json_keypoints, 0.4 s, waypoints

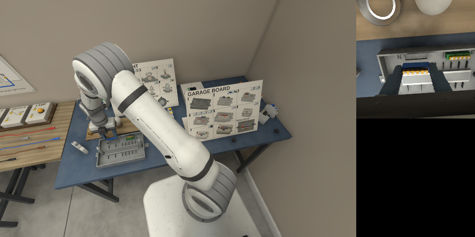R 494 336 67, -8 1 -100, -10 -100 0, 47. Base. Head -19 53. Camera -6 126 758, 57 -20 -80, -33 -94 0
{"arm": {"points": [503.5, 335.0, 186.5, 497.3, 369.2, 66.9, 490.7, 302.8, 66.8]}, "base": [0.0, 0.0, 0.000], "head": [-0.335, 0.922]}

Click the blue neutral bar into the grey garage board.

{"arm": {"points": [503.9, 332.3, 176.1, 498.2, 361.2, 56.5, 490.8, 306.1, 56.5]}}
